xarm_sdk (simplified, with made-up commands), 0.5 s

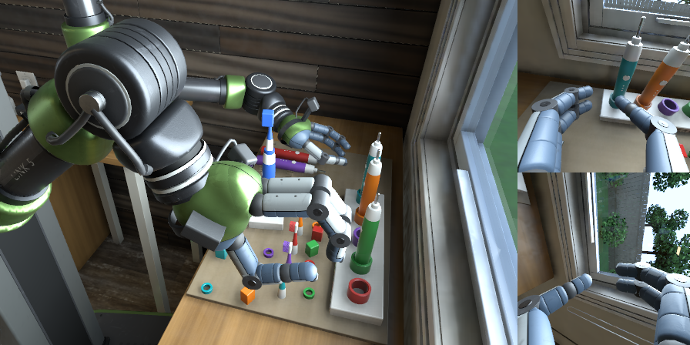R 501 -299 341, 89 -15 -42, 43 -3 90, 29, tips 0 -24 129, 12 23 131, -12 23 131. L 595 205 126, 90 -12 -42, -13 -99 0, 31, tips 0 25 145, 12 -24 146, -12 -24 147. Base. Camera 446 -545 623, -4 80 -60, 100 5 1
right.set_servo_cartesian([501.0, -298.8, 341.4, 115.1, 2.2, 81.3])
right.set_gripper_position(198)
right.move_thumb(0.0, -23.7, 129.4)
right.move_index(11.5, 22.9, 130.8)
right.move_middle(-11.5, 22.9, 130.8)
left.set_servo_cartesian([595.3, 204.8, 126.4, -179.5, -65.3, -8.1])
left.set_gripper_position(210)
left.move_thumb(0.0, 24.5, 145.3)
left.move_index(11.5, -23.7, 146.5)
left.move_middle(-11.5, -23.6, 147.0)
base.move(0.0, 0.0, 0.0)

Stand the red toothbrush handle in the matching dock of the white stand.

right.set_servo_cartesian([501.4, -298.9, 341.2, 115.2, 2.2, 81.3])
right.set_gripper_position(200)
right.move_thumb(0.0, -23.6, 129.6)
right.move_index(11.5, 22.7, 131.1)
right.move_middle(-11.5, 22.7, 131.1)
left.set_servo_cartesian([566.2, 269.4, 95.2, -181.1, -40.5, -9.5])
left.move_thumb(0.0, 24.7, 145.3)
left.move_index(11.5, -23.8, 146.4)
left.move_middle(-11.5, -23.1, 146.9)
base.move(0.1, 0.0, 0.0)
